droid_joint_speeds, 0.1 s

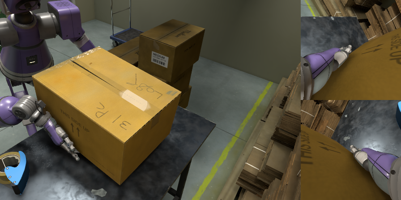R joints 66 21 -34 100 -137 67 -69, 601 19 88, 16 93 -32, 68 -34 -65, 3, tips 55 104 74, 26 141 100, 6 102 125, -10 82 122. L joints 31 30 4 129 27 -74 124, 533 243 95, 71 -63 -31, -35 -70 62, 9, tips 55 -104 74, 27 -144 97, 6 -111 124, -11 -84 122. Torso joints 370. Camera 1270 -192 788, -62 50 -61, 59 81 7

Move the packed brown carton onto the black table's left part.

[0.00, 0.00, 0.00, 0.00, 0.00, 0.00, 0.00, 1.00, 0.000, 0.000, 0.000, 0.000, 0.000, 0.000, -0.018, 0.008, -0.005, -0.016, -0.016, -0.018, 0.00, 0.00, 0.00, 0.00, 0.00, 0.00, 0.00, 0.94, 0.000, 0.000, 0.000, 0.000, 0.000, 0.000, -0.021, 0.003, 0.000, 0.000, 0.000, 0.000, 0.000]
